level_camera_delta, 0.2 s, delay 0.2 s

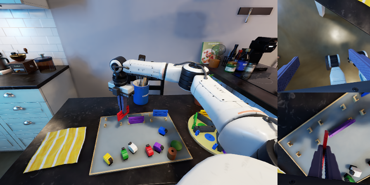R -86 406 483, 0 100 0, 83 0 -56, 6. L -362 326 22, 0 100 0, 74 0 67, 128. Base. Head -42 31. Camera 526, 0 51 86, 100 0 0

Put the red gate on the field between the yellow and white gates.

R601498502498481499494 L500500500500500500500
